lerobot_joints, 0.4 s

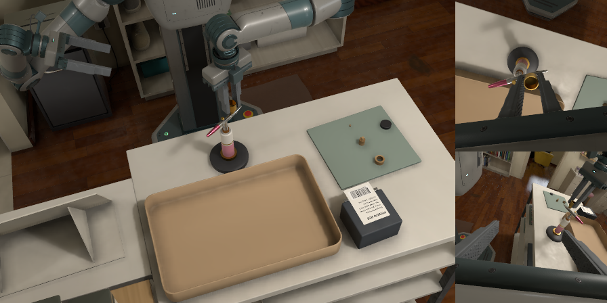R joints 7 55 37 132 -49 92 -41, 347 -301 1155, 13 89 -44, 97 -4 22, 128. L joints 102 17 -86 95 -78 96 -75, 579 10 1096, 0 0 -100, -44 90 0, 27. Torso joints 705. Base. Camera 1557 -156 2189, -60 9 -80, 24 97 -8
{"right_j1.pos": 7.4, "right_j2.pos": 54.7, "right_j3.pos": 36.8, "right_j4.pos": 132.4, "right_j5.pos": -48.8, "right_j6.pos": 91.7, "right_j7.pos": -40.7, "right_grip.pos": 100, "left_j1.pos": 102.2, "left_j2.pos": 17.0, "left_j3.pos": -86.0, "left_j4.pos": 94.8, "left_j5.pos": -77.7, "left_j6.pos": 96.4, "left_j7.pos": -75.2, "left_grip.pos": 21, "t1.pos": 705.4, "forward.pos": 0.0, "left.pos": 0.0, "turn_left.pos": 0.0}

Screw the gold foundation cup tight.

{"right_j1.pos": 7.4, "right_j2.pos": 54.7, "right_j3.pos": 36.8, "right_j4.pos": 132.4, "right_j5.pos": -48.8, "right_j6.pos": 91.7, "right_j7.pos": -40.7, "right_grip.pos": 100, "left_j1.pos": 100.0, "left_j2.pos": 17.0, "left_j3.pos": -82.9, "left_j4.pos": 94.9, "left_j5.pos": -79.4, "left_j6.pos": 98.7, "left_j7.pos": -120.0, "left_grip.pos": 0, "t1.pos": 705.4, "forward.pos": 0.1, "left.pos": 0.0, "turn_left.pos": 0.0}
